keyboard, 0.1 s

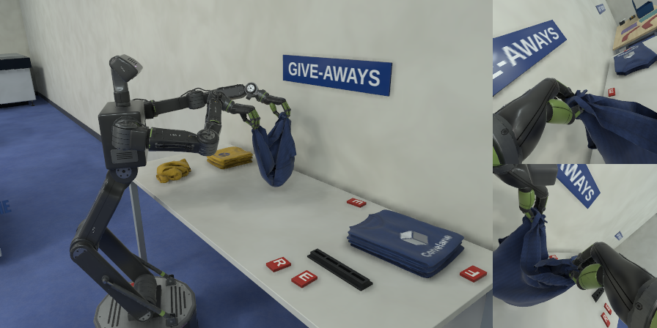R 23 467 1820, 42 90 -7, 89 -43 -18, 0, tips 16 46 122, 21 57 126, 2 53 125, -12 48 122, -28 50 110. L 171 469 1963, 38 90 -20, -83 43 37, 0, tips 27 -46 122, 21 -63 127, 4 -56 125, -13 -51 121, -27 -53 109. Base. Camera 828, -1 34 94, 100 3 0

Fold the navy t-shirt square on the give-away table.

R> a2 f4 s13 e1 L> d1 f5 s15
